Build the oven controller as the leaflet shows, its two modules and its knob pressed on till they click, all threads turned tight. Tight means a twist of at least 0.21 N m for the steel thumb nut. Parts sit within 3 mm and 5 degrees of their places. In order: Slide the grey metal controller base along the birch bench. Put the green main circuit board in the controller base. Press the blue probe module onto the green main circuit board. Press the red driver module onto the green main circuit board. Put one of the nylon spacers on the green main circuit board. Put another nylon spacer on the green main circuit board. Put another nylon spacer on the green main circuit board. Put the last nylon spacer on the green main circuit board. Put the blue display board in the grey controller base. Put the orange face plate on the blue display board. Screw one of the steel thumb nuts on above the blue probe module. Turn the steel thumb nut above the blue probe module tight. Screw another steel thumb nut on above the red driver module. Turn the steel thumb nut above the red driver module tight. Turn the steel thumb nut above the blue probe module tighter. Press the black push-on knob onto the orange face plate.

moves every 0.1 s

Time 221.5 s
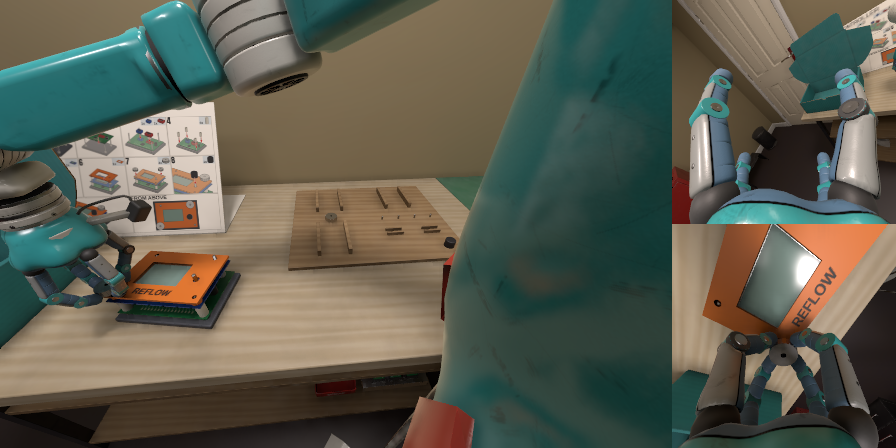C536 R417566304503600501459502409024t500481623i518500623m500518622r481500622e483492319 L387492184439507579577483561126t500573623i573500623m500427623r427500623e461472085 E445536

R501498500501556501500i486500493
R501498500501556501500
R501498500500556500500t500510495r514500494
R501498500500556500500i486500493m500486493e500501500
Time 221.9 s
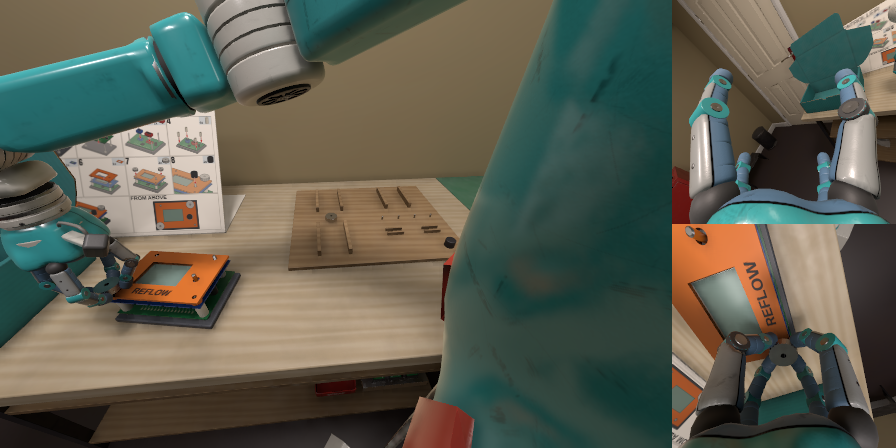C536 R417566304503600500405503468024t500481623i518500622m500518622r481500622e484495319 L387492184439507579577483561126t500573623i573500623m500427623r427500623e461472085 E445536

R501498500501556500500t500511495i485500493r515500493
R501498500501556500500
R501498500500556500500
R501498500500556501500
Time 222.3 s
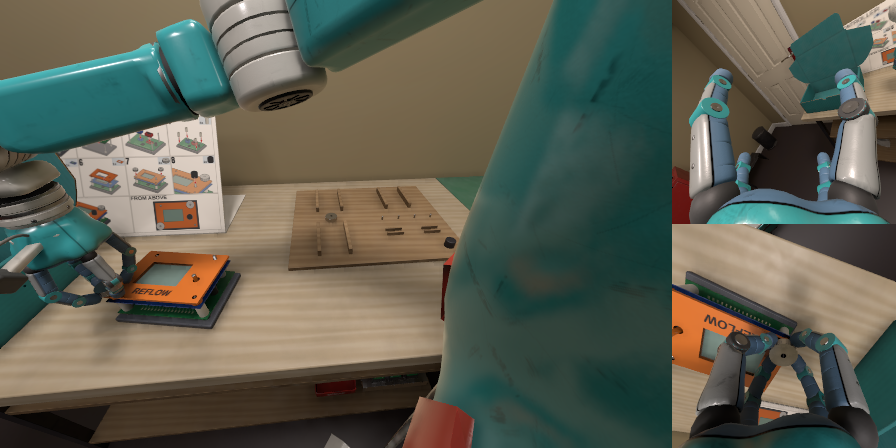C536 R417566304502600499413503549023t500481623i518500622m500518622r481500622e485496319 L387492184439507579577483561126t500573623i573500623m500427623r427500623e461472085 E445536

R501498500501556501500e503502503
R501498500501556500500
R501497499500556500500
R501497499500556501500
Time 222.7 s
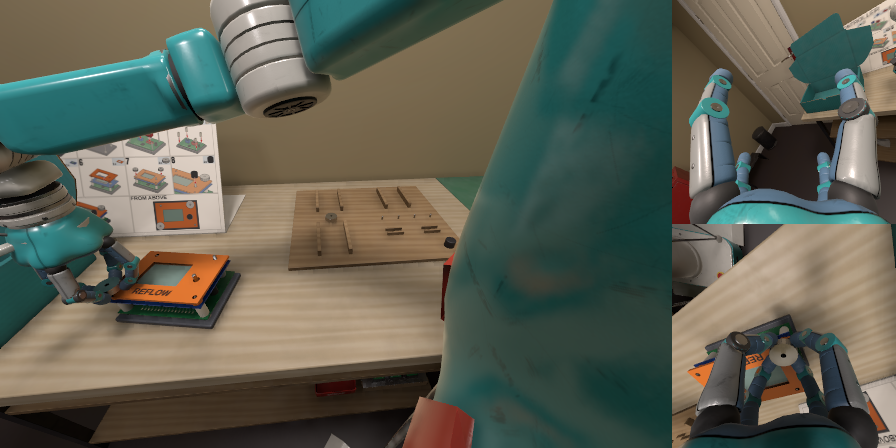C536 R417566304501600499478502597023t500481623i518500622m500518622r481500622e486498319 L387492184439507579577483561126t500573623i573500623m500427623r427500623e461472085 E445536

R501498500501556501500
R501498500501556500500e502504499
R501497499500556500500
R501497499500555500500
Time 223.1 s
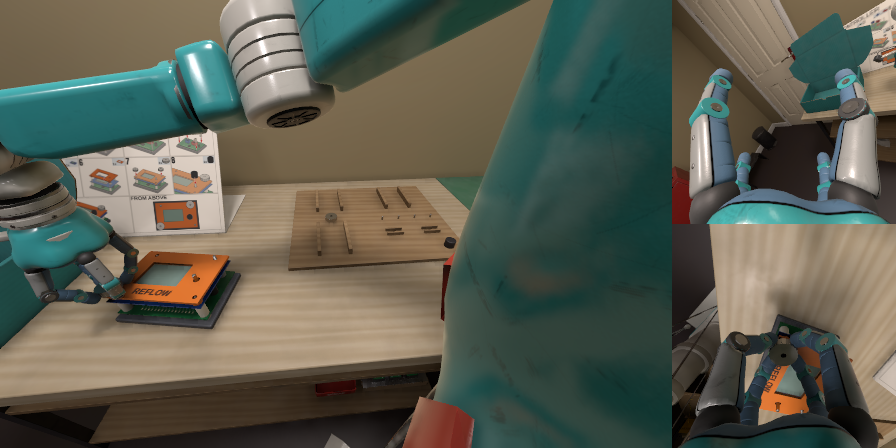C536 R417567304500600500557500582023t500481623i518500622m500518622r481500622e487500319 L387492184439507579577483561126t500573623i573500623m500427623r427500623e461472085 E445536

R500498499500550501500
R500498499501542501500e501502499
R500497500501525500500
R500497500500509500500
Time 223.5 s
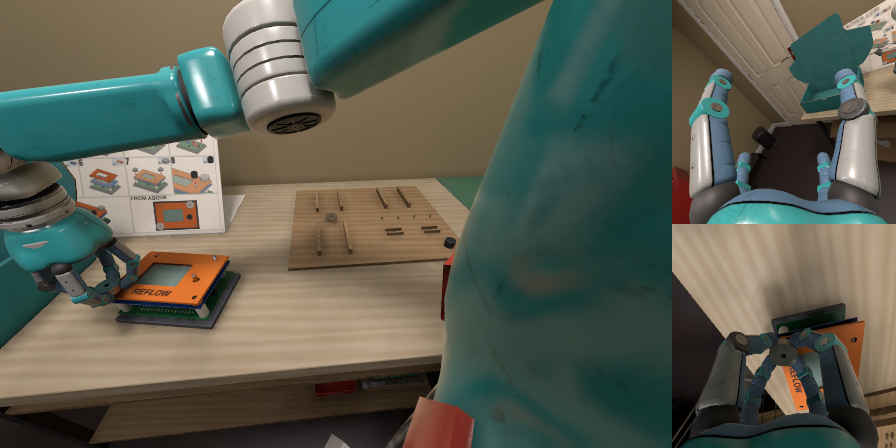C536 R417567304500600501589500545023t500481623i518500622m500518622r481500622e487502318 L387492184439507579577483561126t500573623i573500623m500427623r427500623e461472085 E445536

hold
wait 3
R501496499
hold
hold
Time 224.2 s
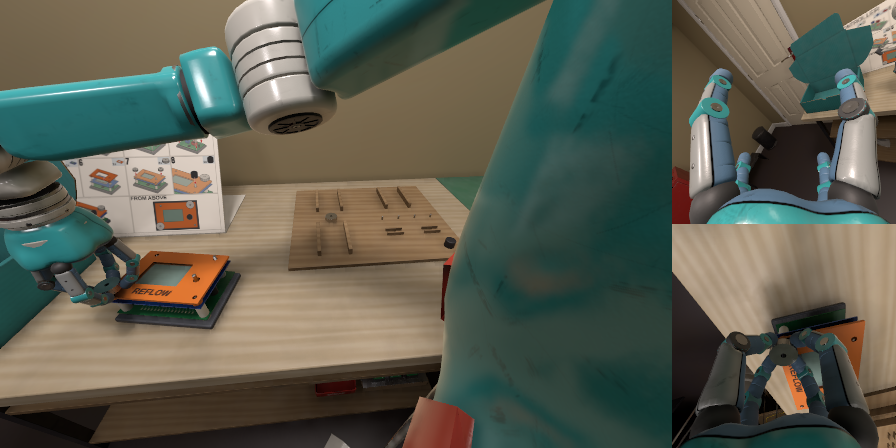C536 R417566304500600501589500545023t500481623i518500623m500518622r481500622e487502318 L387492184439507579577483561126t500573623i573500623m500427623r427500623e461472085 E445536

R500497499
hold
R500497499500499500500t500508496i489500495m501489495r511500495
R500497499500496500500t500503499i496500499m500496499r504500499
R500497499500491500500t500499500i501500500m500501500r499500500
R500497499500480500500t500498500i502500500m500502500r498500500
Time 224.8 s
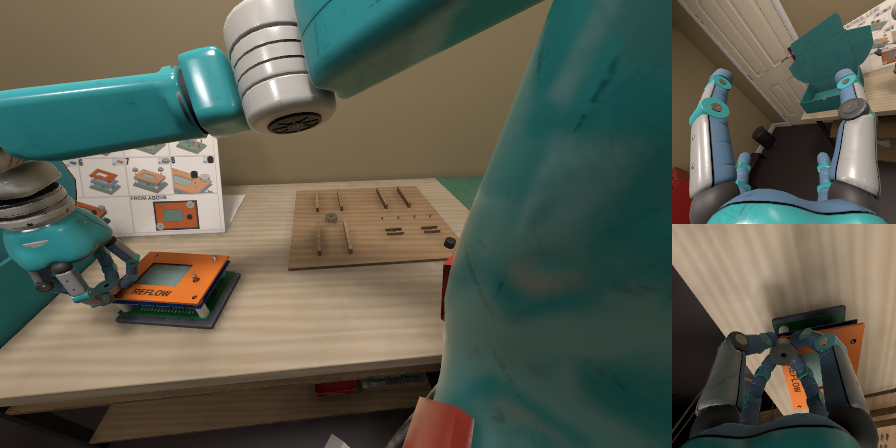C536 R417566304500600500586500551025t500481623i519500623m500519623r480500623e487502318 L387492184439507579577483561126t500573623i573500623m500427623r427500623e461472085 E445536

R500497500500467500500t500496500i503500500m500503500r497500500
R501499500500454500500t500496500i504500500m500503500r496500500
R501500500500446499500t500497500
R501499500499442499500t500498500i503500500m500502500
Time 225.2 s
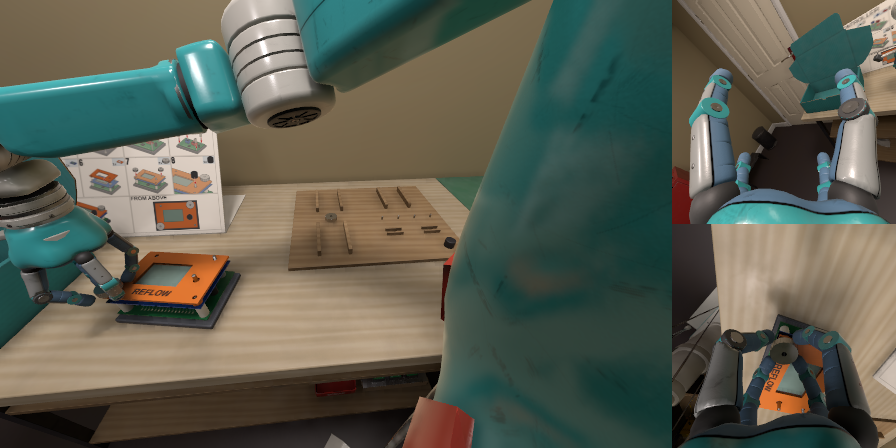C536 R417566304500600500540500592033t500477623i523500623m500523623r477500623e487500319 L387492184439507579577483561126t500573623i573500623m500427623r427500623e461472085 E445536

R500498500499441500500t500498500i503500500m500502500r498500500e498492503
R500499500500441500500m500502500
R501499500500441500500m500502500
R501499500499441499500r499500500
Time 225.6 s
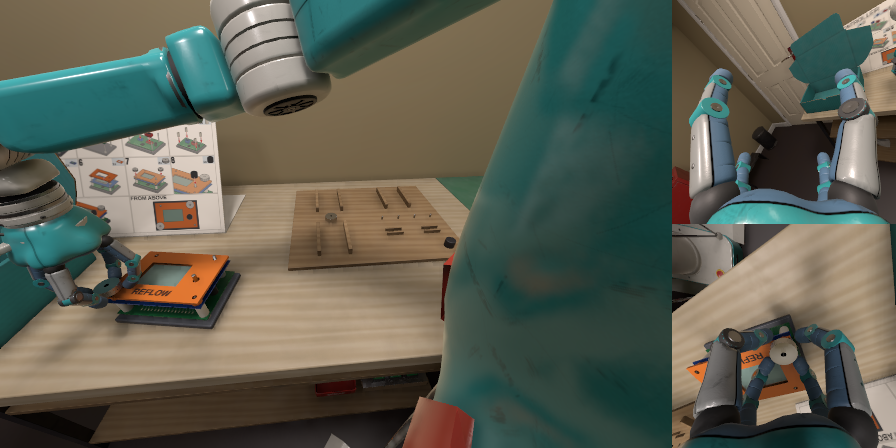C536 R417566303501600499454501589037t500475623i525500623m500525623r475500623e486497320 L387492184439507579577483561126t500573623i573500623m500427623r427500623e461472085 E445536

R500499500500441499500
R500499499500441500500e496493499
R500498499499441500500
R501498500499441499500
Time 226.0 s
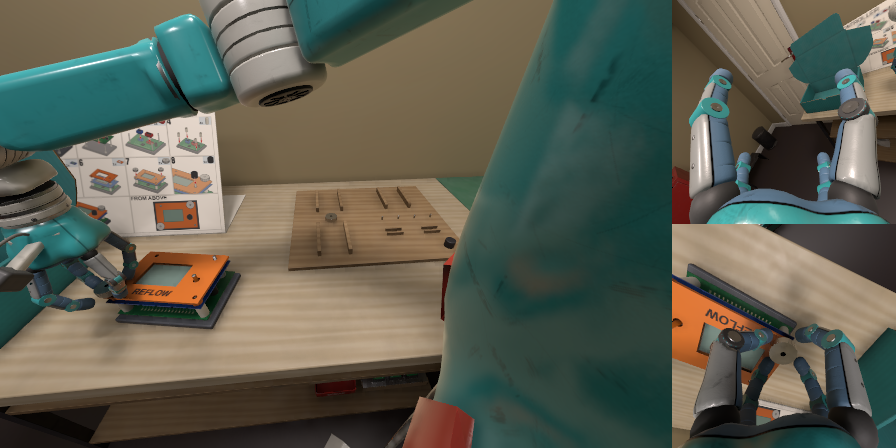C536 R417566304502600499402502522038t500475623i526500623m500525623r475500623e484495319 L387492184439507579577483561126t500573623i573500623m500427623r427500623e461472085 E445536

R501499500500441499500
R500499500500441500500
R500499500499441500500
R501499500499441500500e498494502
